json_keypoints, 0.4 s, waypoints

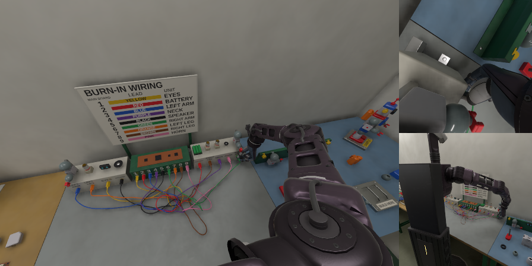R 418 -444 50, 25 69 -68, -40 -57 -72, 5, tips 11 32 104, 20 48 106, 5 50 105, -8 36 47, -18 35 43. Base. Head -28 46. Camera 117 -41 714, 61 -33 -72, -47 -88 0
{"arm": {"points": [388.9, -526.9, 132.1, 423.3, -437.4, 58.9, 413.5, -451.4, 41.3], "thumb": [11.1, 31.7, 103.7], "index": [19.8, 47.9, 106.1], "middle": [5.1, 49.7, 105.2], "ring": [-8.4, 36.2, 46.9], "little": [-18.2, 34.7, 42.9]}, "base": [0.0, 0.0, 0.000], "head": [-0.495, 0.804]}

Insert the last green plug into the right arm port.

{"arm": {"points": [382.6, -526.5, 130.6, 417.2, -438.5, 56.2, 409.4, -449.9, 41.7], "thumb": [19.6, 67.5, 80.8], "index": [14.6, 22.8, 92.4], "middle": [3.7, 30.3, 93.8], "ring": [-8.5, 36.5, 46.8], "little": [-17.9, 34.7, 42.8]}, "base": [0.3, -0.1, 0.001]}
